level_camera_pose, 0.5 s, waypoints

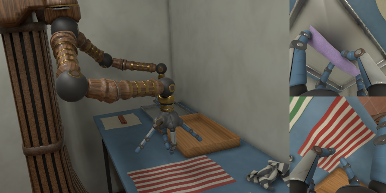R 65 576 1215, 0 100 0, -25 0 97, 28, tips 0 -24 179, 146 0 158, 0 23 179, -146 0 157. L 89 662 2138, 0 100 0, -96 0 -27, 34, tips 0 27 179, 116 0 177, 0 -26 179, -116 0 177. Base. Camera 725, -2 26 97, 100 8 0
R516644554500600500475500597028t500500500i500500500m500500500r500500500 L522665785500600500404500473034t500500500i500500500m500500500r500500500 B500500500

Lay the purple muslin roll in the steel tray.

Rt500499500 L528669786500600500404500473019t500489495i501500500m500515493
